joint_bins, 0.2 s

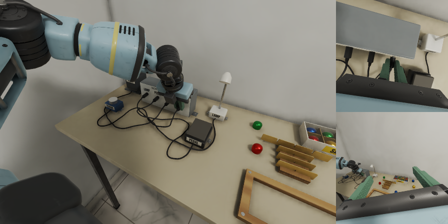R joints 20 70 86 142 -75 68 15, 321 -349 1230, 90 42 -7, 43 -89 18, 110. L joints -28 140 51 96 -88 56 55, 630 264 902, 40 0 -92, 4 -100 1, 13. Torso joints 329. Base. Head 33 38. Camera 209 46 1242, 66 42 -62, 54 -84 0

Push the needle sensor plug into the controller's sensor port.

128 128 128 128 128 128 128 255 128 129 128 126 129 128 126 1 128 128 128 128 128 128
